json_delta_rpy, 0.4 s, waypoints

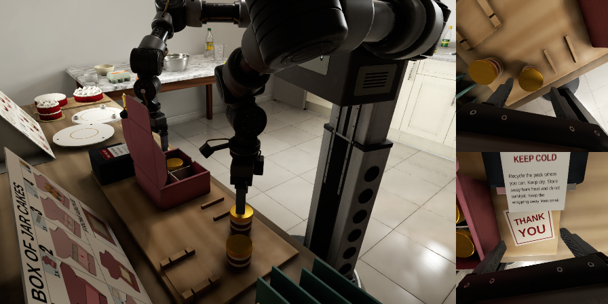R 551 -218 72, 0 0 -100, 47 -88 0, 110. L 393 200 105, 0 0 -100, -47 -88 0, 73. Base. Camera 626 727 528, -31 -83 -46, -94 34 1

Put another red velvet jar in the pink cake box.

{"right": {"position": {"x": -0.2, "y": -0.3, "z": -0.6}, "rotation": {"roll": 0.2, "pitch": 0.3, "yaw": -0.8}}, "left": {"position": {"x": 1.5, "y": 0.6, "z": -30.0}, "rotation": {"roll": 0.1, "pitch": 0.1, "yaw": 0.0}, "grip": 0.40}}
